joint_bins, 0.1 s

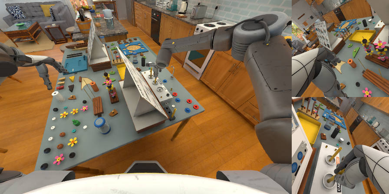R joints 97 39 -104 77 -110 47 -106, 745 -77 121, 2 1 -100, 100 -1 2, 2, tips 17 39 134, 25 56 136, 7 60 135, -11 46 60. L joints 16 69 12 134 67 -97 41, 514 438 282, 0 0 -100, -100 0 0, 104, tips 9 10 133, 25 -112 135, 7 -113 135, -11 -113 131. Torso joints 725. Base. Head 0 50. Camera 133 2 598, 64 0 -77, 0 -100 0

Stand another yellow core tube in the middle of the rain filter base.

128 127 127 127 128 127 129 0 128 128 128 128 128 128 128 128 128 128 128 128 128 128 128 128 128 128 128 255 128 128 128 128 128 128 128 128 128 128 128 128 129 128 128 128 128 128
